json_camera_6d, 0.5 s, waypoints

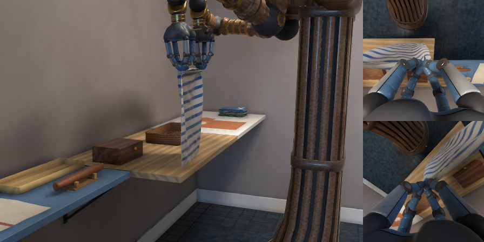R 96 -260 2021, 8 99 12, -93 3 38, 1, tips 0 -7 179, 11 0 180, -1 13 181, -10 1 181. L 3 -223 1783, 8 99 12, 40 8 -91, 0, tips 0 10 178, 12 -3 179, 1 -10 178, -10 1 178. Base. Camera 494, 1 -99 -16
{"right": {"position": [0.096, -0.260, 2.021], "rotation": [-0.368, 0.141, -0.919, -0.926, 0.028, 0.376], "gripper": 0.001, "thumb": [0.000, -0.007, 0.179], "index": [0.011, 0.000, 0.180], "middle": [-0.001, 0.013, 0.181], "ring": [-0.010, 0.001, 0.181]}, "left": {"position": [0.003, -0.223, 1.783], "rotation": [0.912, -0.125, 0.392, 0.402, 0.079, -0.912], "gripper": 0.000, "thumb": [0.000, 0.010, 0.178], "index": [0.012, -0.003, 0.179], "middle": [0.001, -0.010, 0.178], "ring": [-0.010, 0.001, 0.178]}, "base": [0.000, 0.000, 0.000]}

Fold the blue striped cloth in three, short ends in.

{"right": {"position": [0.097, -0.260, 2.022], "rotation": [-0.369, 0.142, -0.918, -0.926, 0.029, 0.377], "gripper": 0.000, "thumb": [0.000, 0.023, 0.157], "index": [-0.032, 0.000, 0.144], "middle": [0.000, -0.033, 0.144], "ring": [0.034, 0.000, 0.143]}, "left": {"position": [0.004, -0.224, 1.783], "rotation": [0.911, -0.124, 0.393, 0.403, 0.078, -0.912], "gripper": 0.000, "thumb": [0.000, -0.018, 0.159], "index": [-0.029, 0.000, 0.146], "middle": [0.000, 0.029, 0.147], "ring": [0.029, 0.000, 0.146]}, "base": [0.000, 0.000, 0.000]}
